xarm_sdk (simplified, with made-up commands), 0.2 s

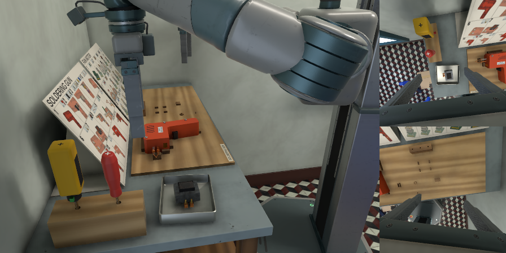R 556 -204 220, 0 0 -100, 0 -100 0, 128. L 549 532 252, 0 0 -100, 29 -96 0, 128. Base. Camera 367 1041 475, 13 -89 -43, -99 -13 -3
right.set_servo_cartesian([555.8, -204.5, 219.9, 180.0, 0.1, 0.2])
right.set_gripper_position(850)
left.set_servo_cartesian([549.0, 531.7, 251.7, 179.9, 0.1, 16.9])
left.set_gripper_position(850)
base.move(0.0, 0.0, 0.0)

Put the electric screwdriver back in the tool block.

finish()
